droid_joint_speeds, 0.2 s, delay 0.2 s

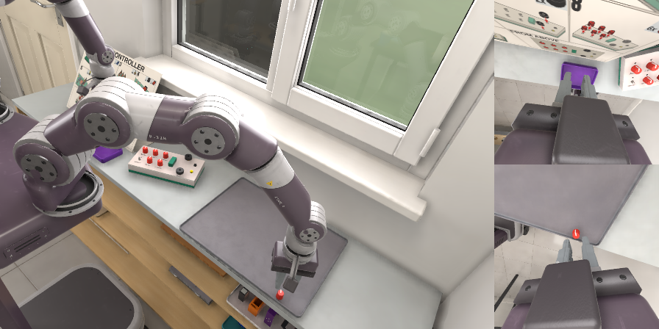R joints 59 49 26 64 0 41 -90, 313 -605 809, 0 0 -100, 52 -85 0, 22. L joints 0 18 38 101 0 24 0, 401 189 861, 0 0 -100, 0 -100 0, 22. Torso joints 683. Base. Camera -138 -718 1507, 66 40 -63, 60 -79 13

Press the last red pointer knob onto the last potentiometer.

[0.00, 0.18, 0.04, -0.09, 0.01, -0.16, -0.01, 0.69, 0.01, 0.00, 0.00, 0.00, 0.01, -0.01, -0.01, 0.76, 0.001, 0.000, 0.000, 0.00]
